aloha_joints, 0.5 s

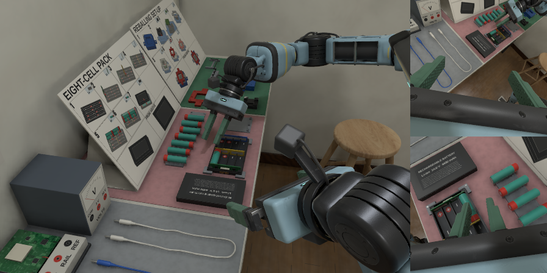R joints 106 33 -74 88 -93 54 -22, 630 -55 62, 27 62 -73, 94 -35 6, 27. L joints 57 73 12 116 -67 80 -15, 460 350 272, 45 -67 -59, -79 -61 9, 110. Torso joints 319. Base. Camera 468 725 634, 18 -79 -58, -98 -21 -2
[0.989, 1.271, 0.211, 2.019, -1.166, 1.402, -0.265, 1.00, 1.843, 0.577, -1.295, 1.538, -1.623, 0.942, -0.382, 0.25, 0.319, 0.000, 0.000, 0.000]

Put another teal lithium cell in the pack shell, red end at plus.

[0.990, 1.271, 0.210, 2.019, -1.166, 1.402, -0.265, 1.00, 1.855, 0.630, -1.322, 1.604, -1.920, 0.911, 0.118, 0.25, 0.319, 0.000, 0.000, 0.000]
